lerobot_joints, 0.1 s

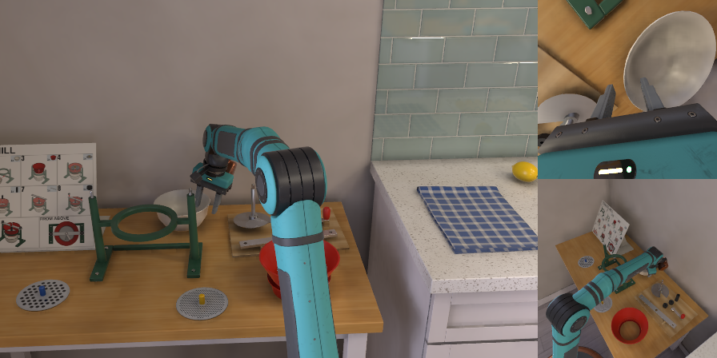R joints -6 16 91 12 64 33, 837 124 76, 13 21 -97, 51 82 24, 45. Camera -683 284 902, 88 -20 -44, -23 -97 0
{"j1.pos": -6.0, "j2.pos": 16.3, "j3.pos": 91.1, "j4.pos": 12.3, "j5.pos": 64.0, "j6.pos": 33.4, "grip.pos": 41}

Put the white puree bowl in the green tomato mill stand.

{"j1.pos": -6.2, "j2.pos": 16.7, "j3.pos": 91.8, "j4.pos": 12.4, "j5.pos": 62.7, "j6.pos": 33.4, "grip.pos": 41}
